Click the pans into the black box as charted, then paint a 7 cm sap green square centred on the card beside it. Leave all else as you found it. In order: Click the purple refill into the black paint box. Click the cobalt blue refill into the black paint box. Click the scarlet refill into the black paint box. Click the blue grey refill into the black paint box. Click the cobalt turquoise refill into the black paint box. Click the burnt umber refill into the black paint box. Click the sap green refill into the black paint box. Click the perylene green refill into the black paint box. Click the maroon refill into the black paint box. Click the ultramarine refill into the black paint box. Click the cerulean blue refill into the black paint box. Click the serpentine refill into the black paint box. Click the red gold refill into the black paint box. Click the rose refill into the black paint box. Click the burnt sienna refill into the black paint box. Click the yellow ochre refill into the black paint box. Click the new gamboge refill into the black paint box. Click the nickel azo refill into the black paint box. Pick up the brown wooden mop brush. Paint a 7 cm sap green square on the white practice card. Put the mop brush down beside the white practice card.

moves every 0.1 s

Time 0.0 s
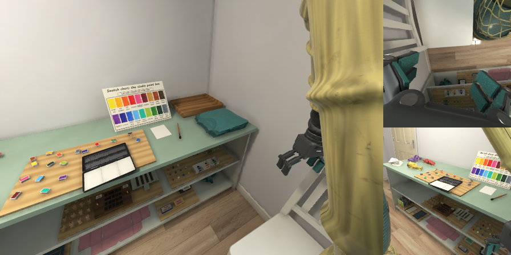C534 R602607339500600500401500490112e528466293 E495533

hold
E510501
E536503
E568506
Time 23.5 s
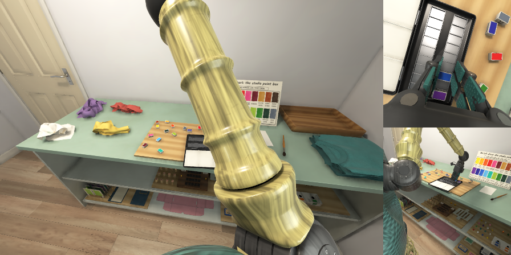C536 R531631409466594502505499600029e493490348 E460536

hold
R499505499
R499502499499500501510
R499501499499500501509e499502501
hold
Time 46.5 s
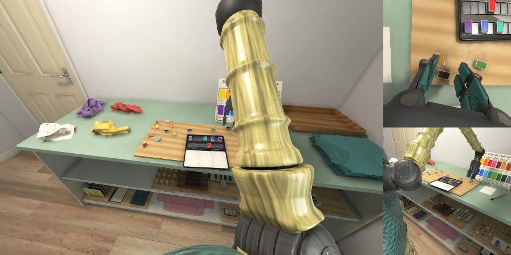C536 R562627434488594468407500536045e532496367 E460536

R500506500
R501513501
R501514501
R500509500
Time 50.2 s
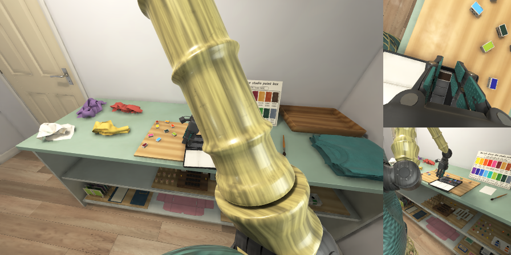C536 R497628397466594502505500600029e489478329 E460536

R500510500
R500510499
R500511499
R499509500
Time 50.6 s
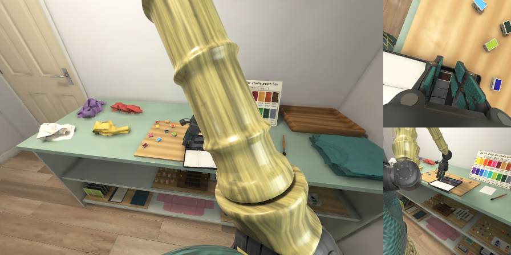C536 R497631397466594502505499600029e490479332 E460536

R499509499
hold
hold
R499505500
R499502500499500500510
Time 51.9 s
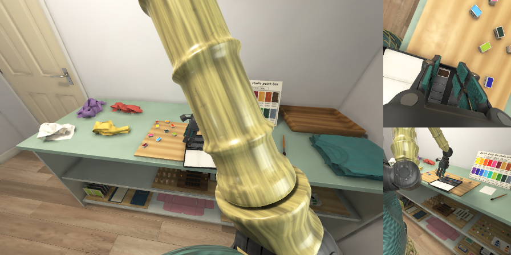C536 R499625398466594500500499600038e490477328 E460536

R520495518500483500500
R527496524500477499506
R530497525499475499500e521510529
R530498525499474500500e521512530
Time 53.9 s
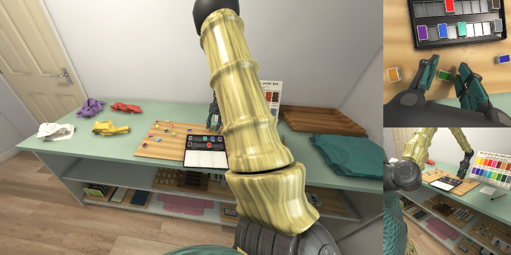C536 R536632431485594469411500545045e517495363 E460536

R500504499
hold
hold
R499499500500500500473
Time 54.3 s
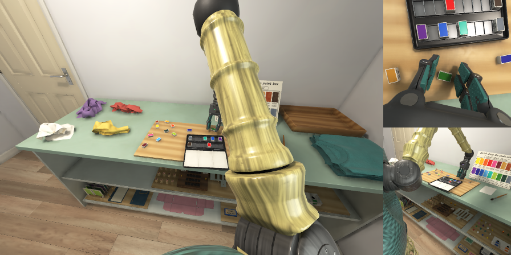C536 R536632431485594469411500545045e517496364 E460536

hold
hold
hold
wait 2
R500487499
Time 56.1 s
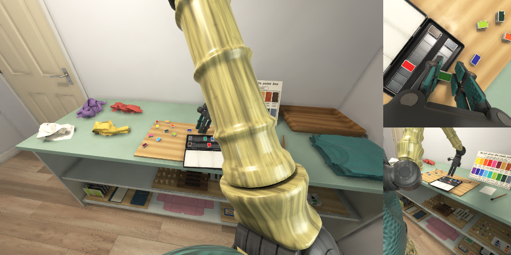C536 R516624415467594491474500597029e502482344 E460536

R481502485500524500500e481494481
R485503488500519500500e485496486
R489504491500513501500e490498491
R495503495500506501500e496500496
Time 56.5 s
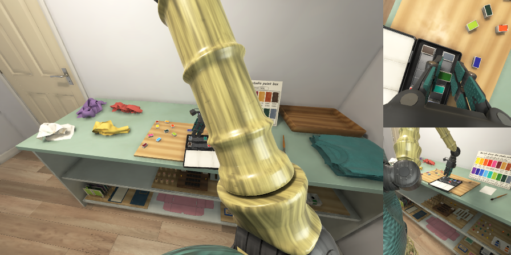C536 R509625410466594502504500600029e495480337 E460536

Re499500499
hold
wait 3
R500500500
hold
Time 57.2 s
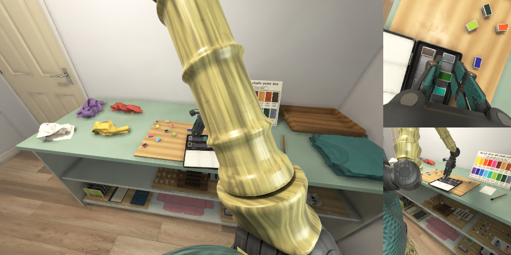C536 R509626410466594502505500600029e495480337 E460536

hold
R500505500
R500511500
R500512500
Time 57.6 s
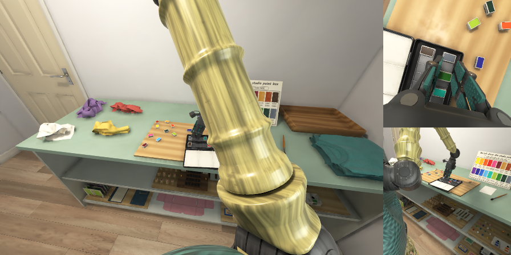C536 R509628410466594502505500600029e495481339 E460536

R500510499
R500510499
R500511499
R500509500
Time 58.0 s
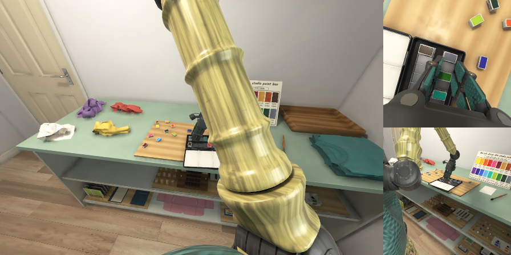C536 R509632410466594502505499600029e496483342 E460536

hold
hold
R500505500
R500502500500500500510
R500501500500500500509
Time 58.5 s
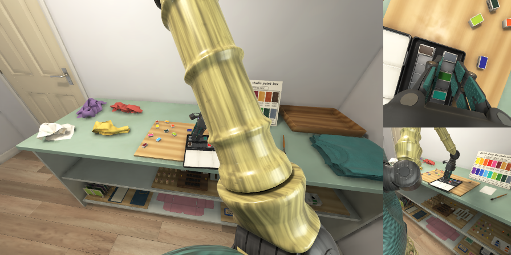C536 R509631410466594502505500600034e496482341 E460536

hold
hold
R500497500500500500500
R500489500
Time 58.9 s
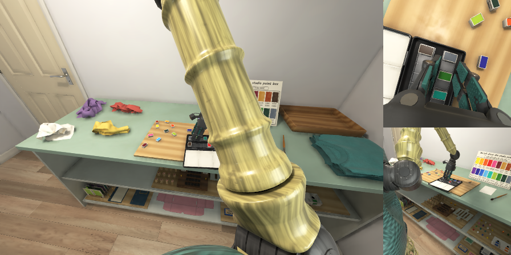C536 R509631410466594502505500600038e496483341 E460536

R498481501500501500500
R491483503500505500500
R482489507500509500505e481501488
R469494513500516500500e470506486
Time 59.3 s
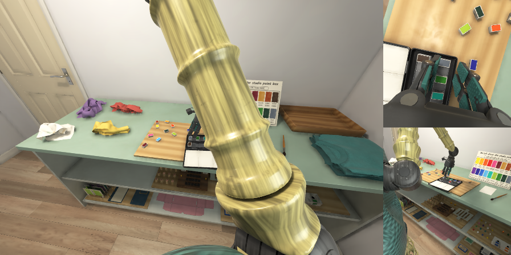C536 R503625412466594505516500599043e492481336 E460536

R459496518500522500507e462510484
R454496520500525500500e458514482
R454498520501526500500e457517481
R454500520501526501500
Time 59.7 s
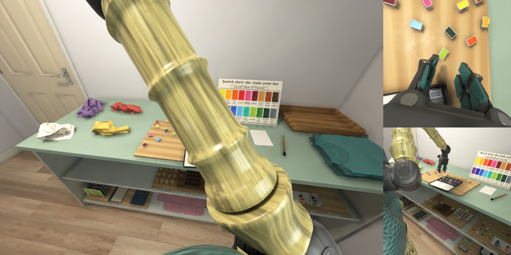C536 R484624421471594517551500586046e474487328 E460536

R455502519501525501500e475511488
R455503520501525501500e489504494
R457504519500524501500e493504497
R466506515500519500500e494506500
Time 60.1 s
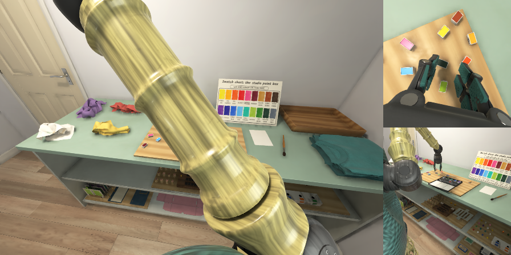C536 R465625429479594526578500562046e465491324 E460536

R477506510501513500500e495505501
R490503505501507501500e498502501
R498500501e502499501
Re503498501
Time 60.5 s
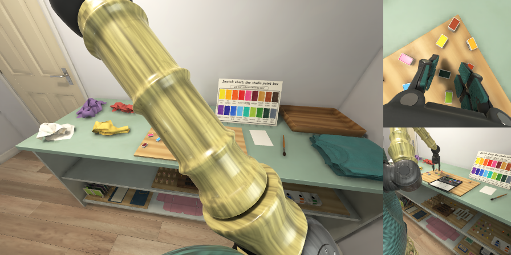C536 R461627431481594529584500555046e464493325 E460536

hold
R500501500
R500507500500499500500
R499513501
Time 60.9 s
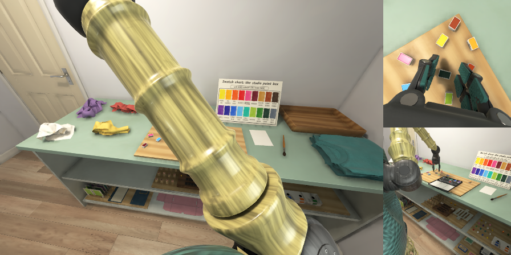C536 R461629431481594528583500555046e464493326 E460536

R499514501500499500500
R500510500
hold
hold
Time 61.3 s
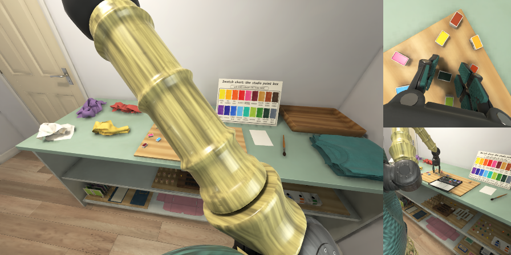C536 R461632431481594528583500556046e465494329 E460536

hold
R500500500500500500472
hold
hold
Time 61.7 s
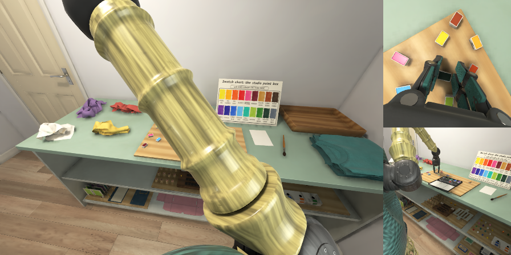C536 R461632431481594528583500556029e465494329 E460536

hold
hold
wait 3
R500488499
R501477499500499500500
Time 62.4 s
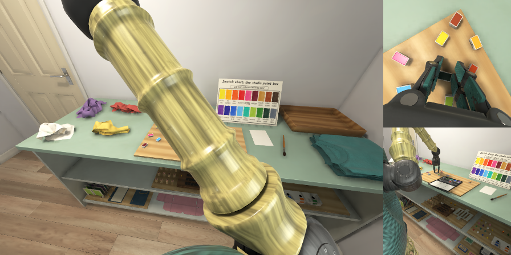C536 R461632431481594528583500556029e465493328 E460536

R507478496500495499500
R514488492500491500500
R526494487500484500500
R536495483500478500500
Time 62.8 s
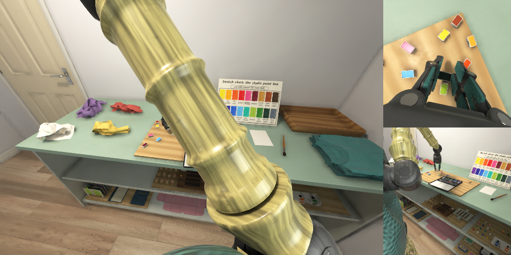C536 R468624428477594526574499567029e475485327 E460536

R540496480499475500500
R540498479499475500500
R540500480499475499500e551485512
R540501480499475499500e545489510
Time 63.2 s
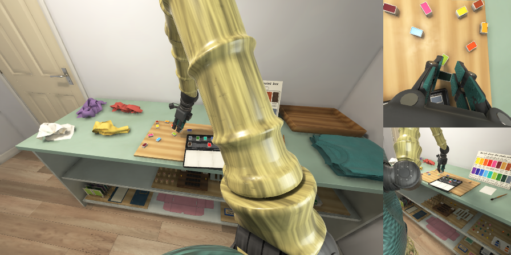C536 R485623419469594515544500590029e500476334 E460536

R540502479499475499500e545491511
R539503480500476499500e542493510
R531506484500481500500e532498508
R520507490499487499500e519501507
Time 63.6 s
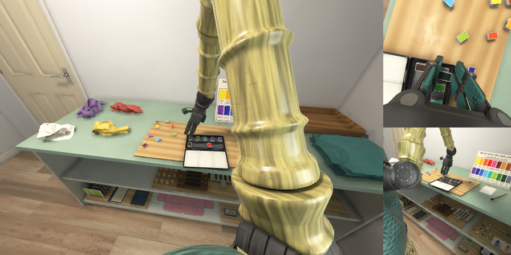C536 R500625411465594504511499599029e519473339 E460536

R510504495e507501504
Re500500501
R500499500500500500500
R500499500
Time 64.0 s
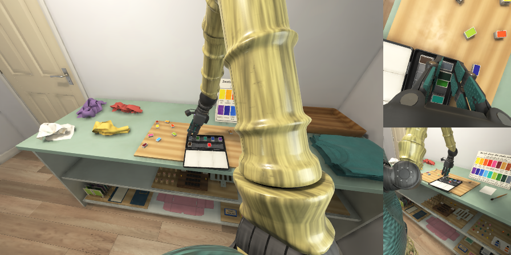C536 R503626410466594502505500600029e522473340 E460536

R500501500
R500505500
R500510500
R500511500
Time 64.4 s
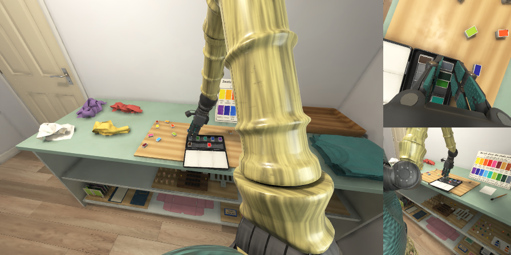C536 R503627410466594502505500600029e523474342 E460536

R500510500
R500511500
R500511499
R500509499
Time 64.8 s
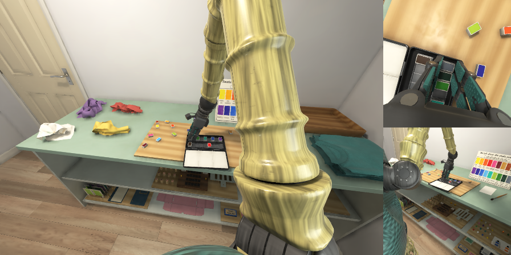C536 R503632410466594502505500600029e524476345 E460536

hold
hold
R500505500
R500502500500500500510
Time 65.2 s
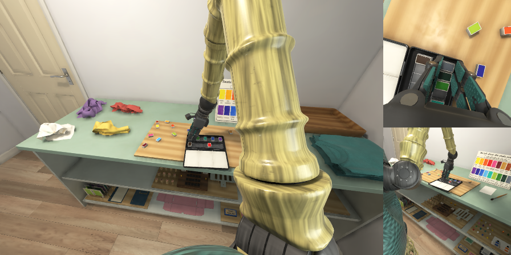C536 R503632410466594502505500600029e524476344 E460536

R500501500500500500509
hold
hold
R500498500
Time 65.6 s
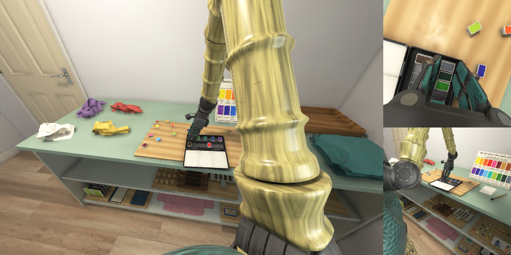C536 R503632410466594502505500600038e524476344 E460536

R500489500
R498481500e490491485
R490482497500501500500
R479489495500503500504
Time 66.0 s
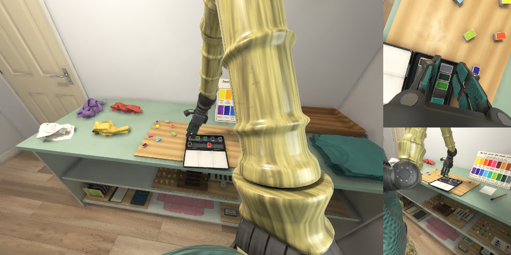C536 R500625410466594502507500600038e520473340 E460536

R464494493500506500500
R452496491500509500506
R446496489500509500500
R445497489500509500500
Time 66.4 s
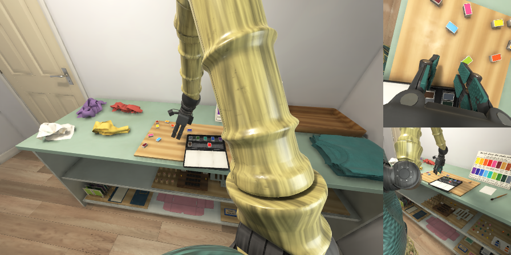C536 R480624406467594506519500598044e507472332 E460536

R446499490500510501500
R446501490500510501500
R446501489500509501500e457507477
R445501489500509500500e456510475
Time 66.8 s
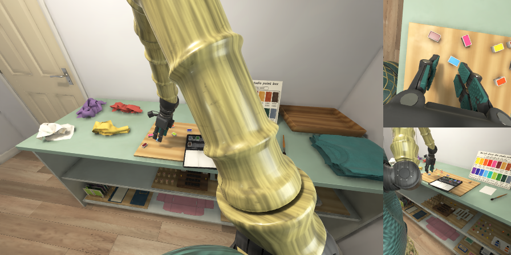C536 R456624401468594511533500594044e488475322 E460536

R445503489500509500500e458512475
R449504490500509501500
R460505493501507501500e479508489
R474506495501505501500e495503500
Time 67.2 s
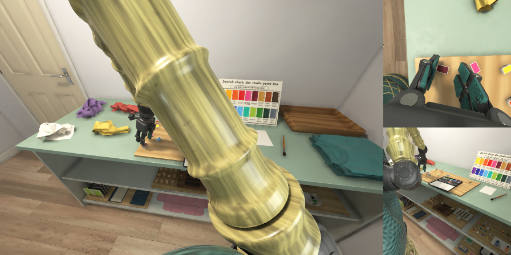C536 R437626397470594515544499590044e472480313 E460536

R488503498e503500505
hold
R500499500
hold
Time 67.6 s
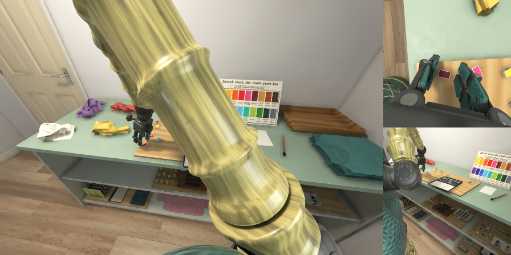C536 R434627397470594516545500589044e472480314 E460536

R500501500
R500507500
R500513500
R500514500
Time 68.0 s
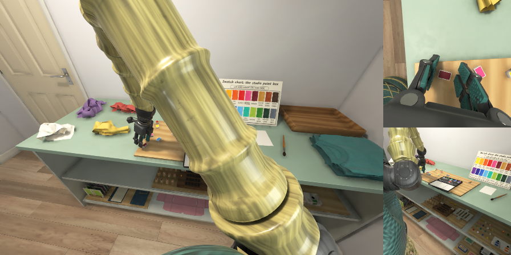C536 R434631397470594516545500589044e473481317 E460536

R500510500
hold
R500500499
hold
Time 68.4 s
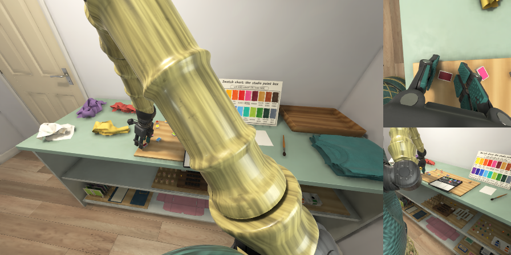C536 R434633397469594516545500589044e473482319 E460536

R500500500500500500474
hold
hold
hold
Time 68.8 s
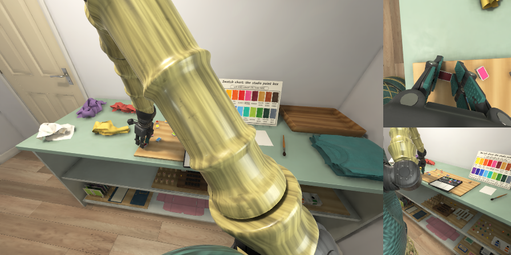C536 R434633397469594516545500589029e473482319 E460536

hold
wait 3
R500488500
R501477500
R509479499500498500500
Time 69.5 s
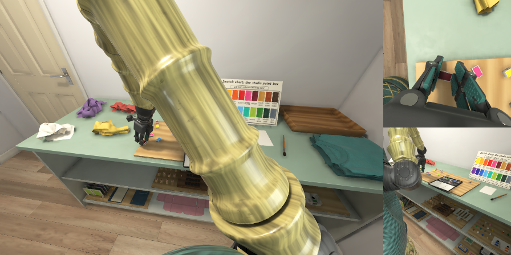C536 R435626397469594516545500589029e473480315 E460536

R519489499500496500500
R535495501499495500500
R548496500499493500500
R553495498500492500500
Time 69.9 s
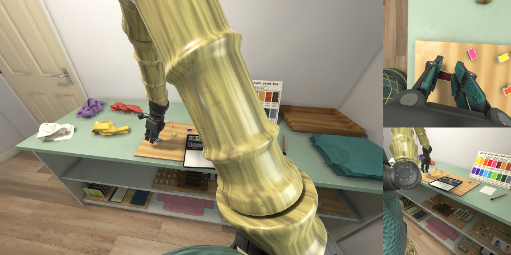C536 R452624397468594513536500593029e486474319 E460536

R554497498500492499500
R553499499500492499500
R552500499499492499500
R554500500500492499500
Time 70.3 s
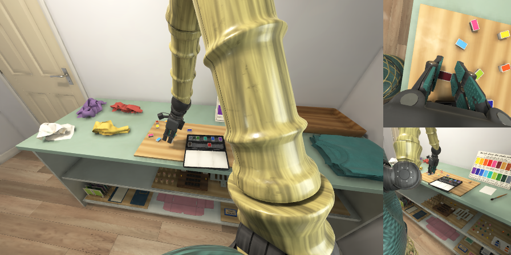C536 R472623396466594509526500597029e507469326 E460536

R554500500500492499500
R554501499500492499500
R553501499500493499500
R553502500500492499500e530499506
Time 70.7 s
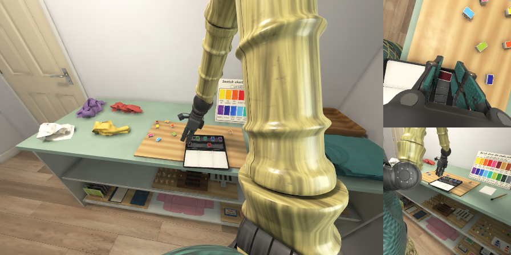C536 R495624396465594505514500599029e526467331 E460536

R551504499500492499500e528501507
R540506499499494499500e523502507
R526506500500497499500
R512503501500498499500
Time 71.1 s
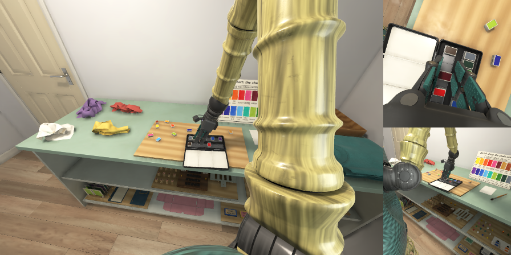C536 R513626396465594502505500600029e538468334 E460536

hold
R500499500500500499500
hold
R500501499
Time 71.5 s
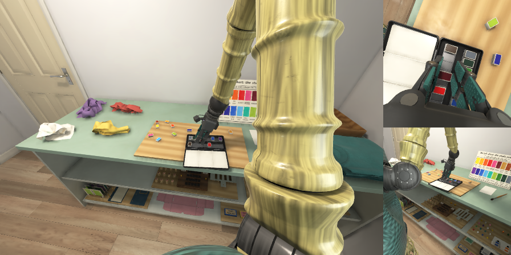C536 R514626396466594502505500600029e537468334 E460536

R499505499
R499510499
R499511500
R500510500
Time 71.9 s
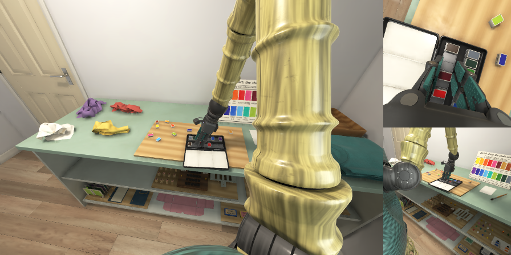C536 R513630396466594502505500600029e539470337 E460536

R500510500
R500511500
R500509500
hold
